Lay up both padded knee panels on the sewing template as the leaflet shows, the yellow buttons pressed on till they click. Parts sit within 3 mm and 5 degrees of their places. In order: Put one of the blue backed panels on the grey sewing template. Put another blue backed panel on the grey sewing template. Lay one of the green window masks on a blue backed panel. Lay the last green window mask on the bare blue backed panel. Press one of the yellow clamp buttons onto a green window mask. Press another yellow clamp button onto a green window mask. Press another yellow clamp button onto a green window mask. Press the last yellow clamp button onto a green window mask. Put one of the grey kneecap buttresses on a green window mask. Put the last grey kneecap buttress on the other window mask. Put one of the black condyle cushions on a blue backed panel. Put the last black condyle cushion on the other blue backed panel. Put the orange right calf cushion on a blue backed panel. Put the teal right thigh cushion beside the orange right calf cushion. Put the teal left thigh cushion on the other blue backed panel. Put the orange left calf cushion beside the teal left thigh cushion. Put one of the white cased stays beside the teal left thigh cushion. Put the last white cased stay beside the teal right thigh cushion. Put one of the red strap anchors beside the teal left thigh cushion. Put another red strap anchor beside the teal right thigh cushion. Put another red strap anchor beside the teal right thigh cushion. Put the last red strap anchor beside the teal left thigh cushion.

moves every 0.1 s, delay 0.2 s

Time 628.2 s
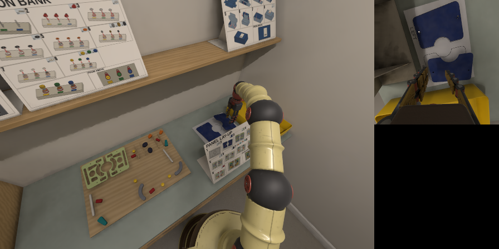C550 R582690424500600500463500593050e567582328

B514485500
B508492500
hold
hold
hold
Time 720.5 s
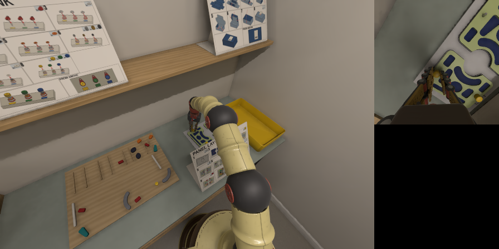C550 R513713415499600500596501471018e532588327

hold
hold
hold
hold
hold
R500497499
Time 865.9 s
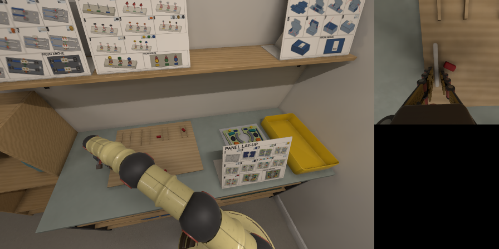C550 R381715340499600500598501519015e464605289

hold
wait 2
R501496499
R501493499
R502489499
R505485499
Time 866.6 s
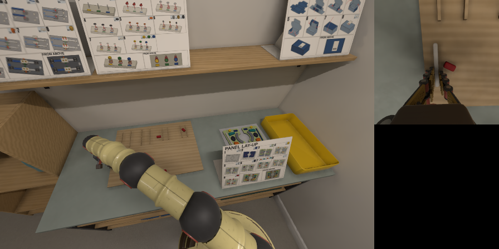C550 R381714340499600500598501519011e464605289

R512483501500501500500
R523482504500503500500
R535483508500507500500
R546485511500510500500
R554486513500514499500
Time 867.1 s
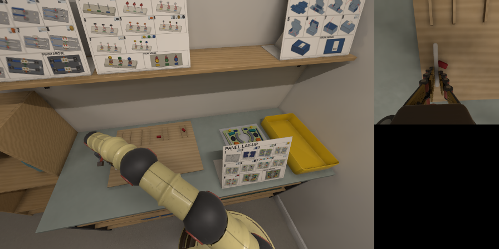C550 R387707342499600500599501516011e468597289

R559487515500516499500
R561489516500518499500
R563491515500520499500
R563492515500520499500
R562492515500521499500
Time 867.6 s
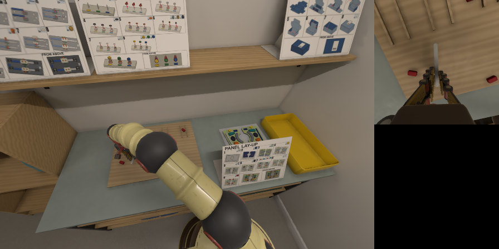C550 R415702350498600500599502488011e483579291

R562493516499521499500
R562494515499522499500
R562494516500522499500
R562495515500522499500
R561495515500523499500
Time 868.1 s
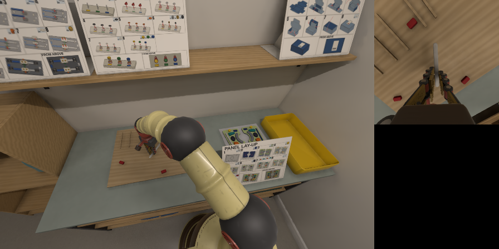C550 R447699359498600499587501451011e500568294

R561496515500523499500
R561496516500523499500
R561496516500524499500
R562496515500524499500
R561496515500524499500
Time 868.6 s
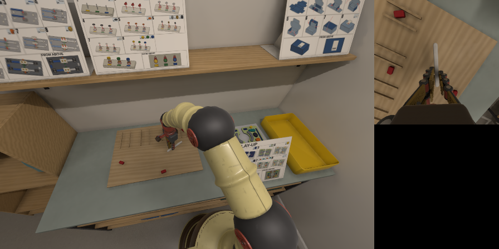C550 R482698368498600499556500417011e519561298

R561497515500524499500
R561497516500524499500
R561498515501524499500
R561498515501525499500
R561498515500525499500
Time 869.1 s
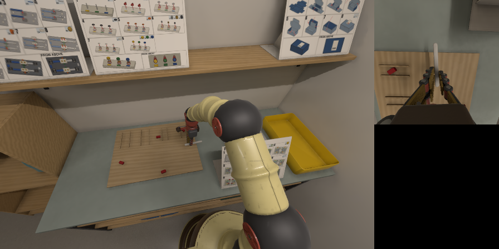C550 R513698377498600500516500401011e534559301

R561498516500524499500
R561499516500524499500
R561499516500524499500
R561499516500524499500
R561500516500523499500
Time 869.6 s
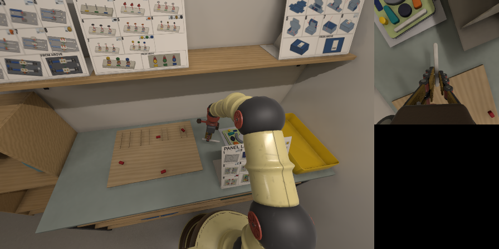C550 R541698385498600500476499403011e546560304

R561500516501523499500
R562501516500523499500
R562501516500523499500
R562501516500522499500
R562501516501522498500
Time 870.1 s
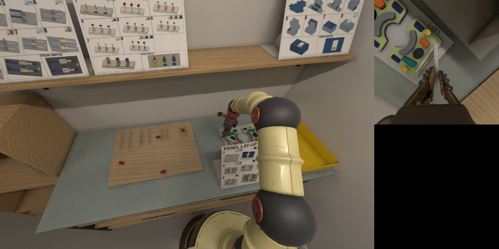C550 R572698393498600500438499421011e560565310

R562502516501522499500
R562502516501521499500
R562503515500521499500
R562504516500520499500
R562506516501520499500
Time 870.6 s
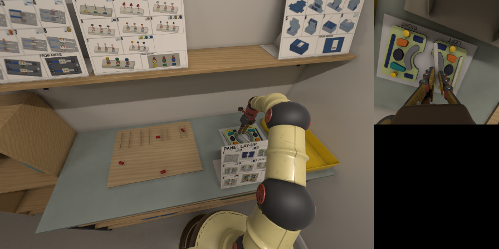C550 R604700402499600500413499451011e576575316

R559507515501518499500
R554507514501516499500
R545507512501513499500
R536508509501510499500
R525508506500506499500
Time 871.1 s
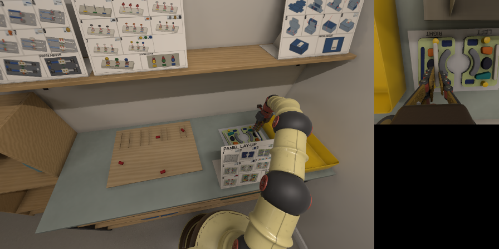C550 R634704410498600500402498482011e592591322

R515508504
R506506502501501499500
R501502500
hold
hold
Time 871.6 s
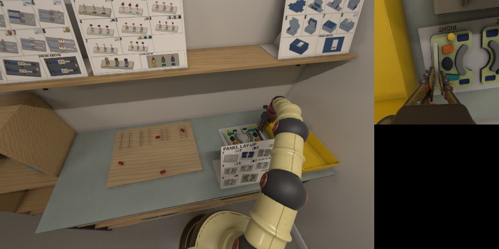C550 R644709413499600500400499490011e598603325

hold
hold
hold
R497498499
R496498499
hold
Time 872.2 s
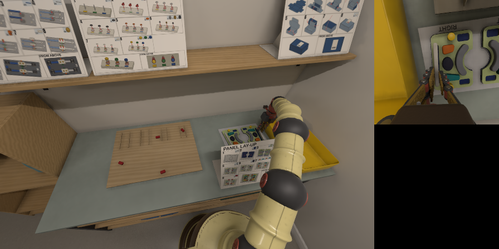C550 R644709413499600501400499490011e598602325

R498498499
hold
hold
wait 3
R498500500500499499500
R498503501
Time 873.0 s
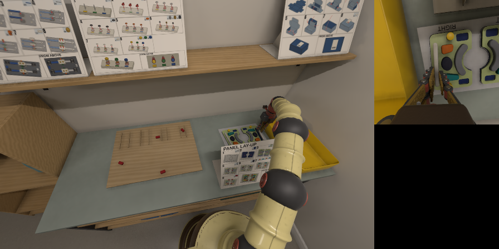C550 R644709413499600501400499490011e598602325

R498507501
R499508500
R499507499
R499504499
R498502498
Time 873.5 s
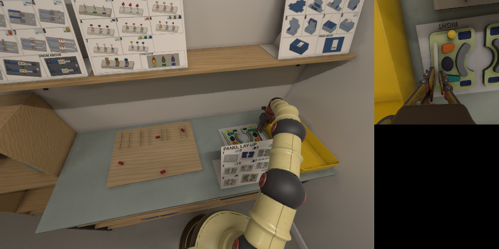C550 R643713414500600500401500489011e598605326

hold
R499499499
hold
hold
hold
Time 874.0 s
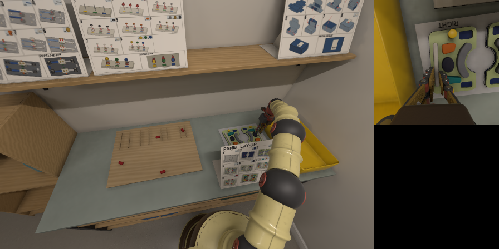C550 R644714414500600501401500489011e598606327

hold
R498498499500500500510
R498498499500500500503
R499497499
R499494498
R499489498
R498483499
R492480497500499500500
R482479494500497500500
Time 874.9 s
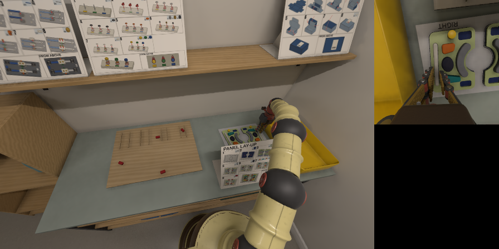C550 R643711414500600501401500489014e598603326

R468480490500495500500
R456481488500492499500
R447485484500490500500
R441487481500488500500
R440489480499486500500
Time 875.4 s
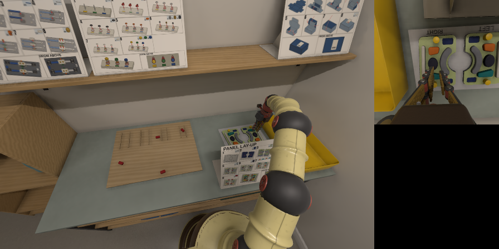C550 R629703410501600501402501480014e591591323

R439490479499485500500
R439492479499485501500
R439493478499485501500
R440494477499484501500
R440495477499484501500
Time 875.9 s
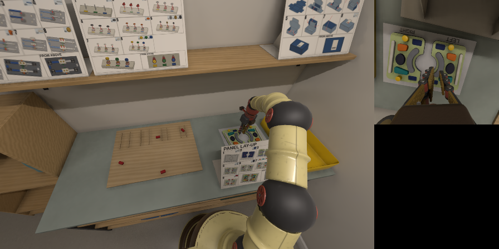C550 R598698400501600501410501456014e575573315

R441495476499483501500
R441496475499483501500
R442496475500483501500
R442497474499482501500
R443498474499482501500
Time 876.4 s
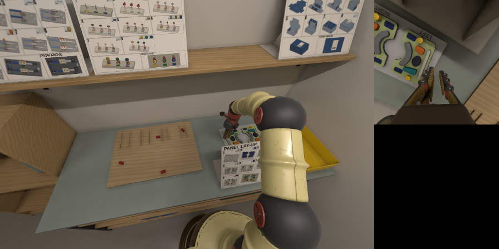C550 R567697387501600501427501432014e560562307

R443499474499482501500
R443499473500481501500
R443498472500481501500
R444499471499481501500
R445500471499480501500
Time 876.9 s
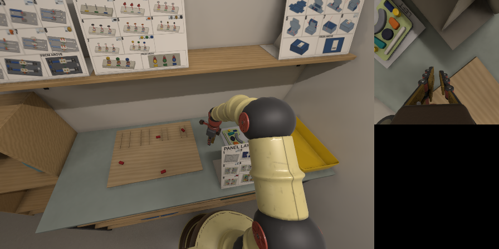C550 R537697374501600501453501412014e546556298

R445501472499480501500
R445502470499480501500
R445502470499480501500
R445503468499480501500
R446504469500479501500
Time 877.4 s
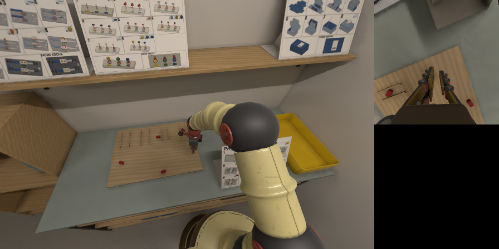C550 R509698359501600501487501401014e533553291

R446505468500479501500
R449506469499481501500
R453507471499483501500
R461509476499486502500
R469510480499489502500
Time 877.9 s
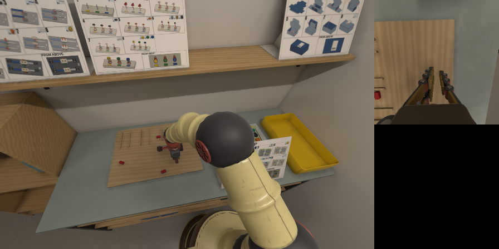C550 R482701343501600501523500403014e520554285

R478510485499492501500
R487509491500495501500
R494507496
R499503498
hold
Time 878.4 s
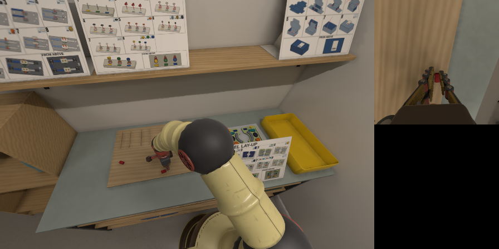C550 R469707335501600500538500408014e511558284

hold
hold
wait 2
R502498499
hold
hold
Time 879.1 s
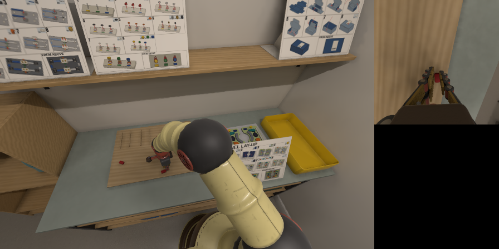C550 R469708335500600500538500407014e511558284

hold
R501499499500500500515
hold
hold
hold
hold
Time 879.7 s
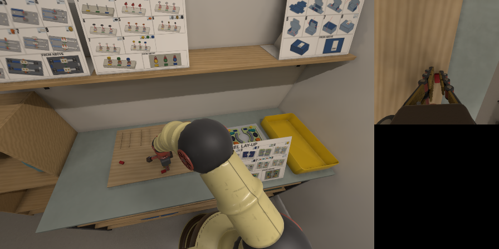C550 R469708335500600500538500407014e511558284

hold
hold
hold
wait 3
R494501495
R488505493
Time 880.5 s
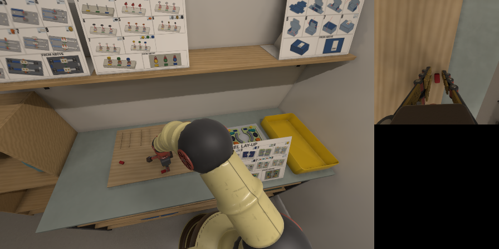C550 R469708335500600500538500407029e511558284

R487508493500501500500
R491508495
R496507497500500501500
R500507499
R502506499
